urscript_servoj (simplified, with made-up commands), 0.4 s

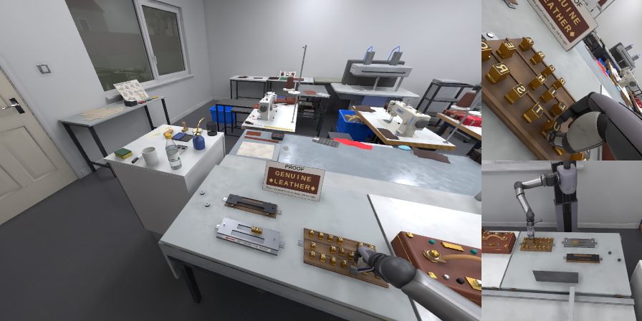R joints 99 96 54 110 -135 -38 57, 422 -412 33, 0 0 -100, 95 -31 0, 4, tips 12 28 105, 13 52 105, 5 36 59, -9 34 52. Torso joints 813. Base. Camera 138 -3 675, 83 0 -57, 0 -100 0
servoj([1.7268, 1.6745, 0.9434, 1.9183, -2.3503, -0.6719, 0.9865])
rq_move(244)
set_thumb([0.012, 0.028, 0.105])
set_index([0.013, 0.052, 0.105])
set_middle([0.005, 0.036, 0.059])
set_ring([-0.009, 0.034, 0.052])
set_torso([0.813])
set_base([0.000, 0.000, 0.0000])

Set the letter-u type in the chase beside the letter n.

servoj([1.7720, 1.7093, 1.0151, 1.9914, -2.2790, -0.7902, 0.9197])
rq_move(254)
set_thumb([0.014, 0.038, 0.102])
set_index([0.015, 0.043, 0.103])
set_middle([0.005, 0.037, 0.054])
set_ring([-0.009, 0.035, 0.049])
